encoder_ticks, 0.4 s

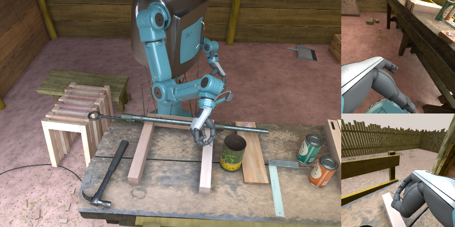R joints 30 15 9 106 -32 -99 100, 521 -500 169, 57 -23 -79, -38 -92 -1, 0, tips 18 38 106, 19 51 108, 6 44 68. L joints -29 0 -19 128 3 -56 61, 276 42 -17, 2 -75 -67, -80 -41 43, 96, tips 15 12 123, 21 -106 124, 4 -106 125. Torso joints 276. Camera 771 -1095 931, -41 59 -69, 82 57 0
2385,2221,2154,3250,1678,921,3184,0,18,38,106,19,51,108,6,44,68,1716,2042,1831,3502,2078,1406,2737,96,15,12,123,21,-106,124,4,-106,125,276

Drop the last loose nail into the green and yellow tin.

2412,2185,2059,3215,1692,984,3194,0,19,40,105,20,49,106,6,44,67,1716,2043,1831,3501,2078,1407,2737,96,15,12,123,21,-106,124,4,-106,125,276
